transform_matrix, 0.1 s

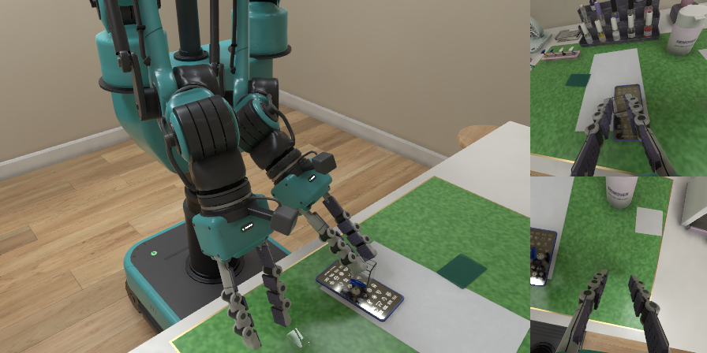R 659 -343 59, 39 1 -92, 4 -100 0, 40. L 654 -149 55, 74 20 -64, 25 -97 -1, 24. Camera 950 -589 513, -65 55 -53, 65 76 0
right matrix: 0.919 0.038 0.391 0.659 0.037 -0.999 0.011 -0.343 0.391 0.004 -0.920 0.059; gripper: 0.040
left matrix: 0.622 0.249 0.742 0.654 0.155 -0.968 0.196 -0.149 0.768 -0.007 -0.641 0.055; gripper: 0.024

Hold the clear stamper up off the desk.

right matrix: 0.920 0.038 0.391 0.660 0.037 -0.999 0.010 -0.332 0.391 0.005 -0.920 0.059
left matrix: 0.644 0.095 0.759 0.640 0.059 -0.995 0.074 -0.146 0.763 -0.003 -0.647 0.056; gripper: 0.018
